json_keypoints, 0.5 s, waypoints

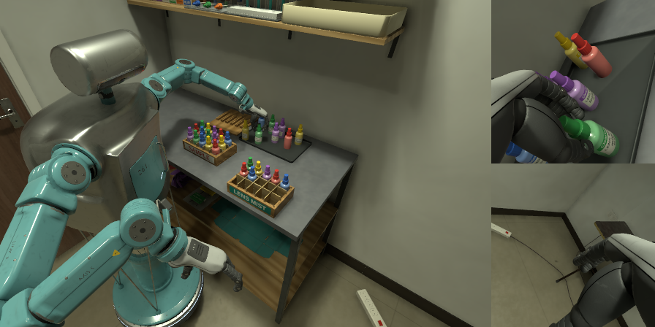R 438 -349 200, 0 0 -100, 100 0 0, 96, tips 15 -12 123, 21 106 124, 4 106 125. L 467 496 88, 0 0 -100, -92 -39 0, 27, tips 14 -26 125, 24 -68 126, 6 -67 125. Base. Camera 548 -621 752, -10 78 -62, 99 14 1
{"right": {"points": [438.6, -348.7, 320.5, 380.5, -348.6, 200.5, 496.5, -348.4, 200.4], "thumb": [15.0, -12.0, 123.1], "index": [21.2, 105.6, 124.3], "middle": [4.0, 106.3, 125.3]}, "left": {"points": [466.9, 495.7, 207.7, 445.7, 486.8, 87.6, 488.6, 505.0, 87.8], "thumb": [14.5, -26.1, 124.6], "index": [23.8, -68.2, 125.8], "middle": [6.4, -67.2, 125.0]}, "base": [0.0, 0.0, 0.000]}

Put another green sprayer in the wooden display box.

{"left": {"points": [466.9, 495.7, 206.7, 456.4, 491.4, 86.7, 477.9, 500.5, 86.7], "thumb": [15.5, -34.8, 122.8], "index": [23.5, -60.4, 124.6], "middle": [6.4, -61.7, 124.4]}}
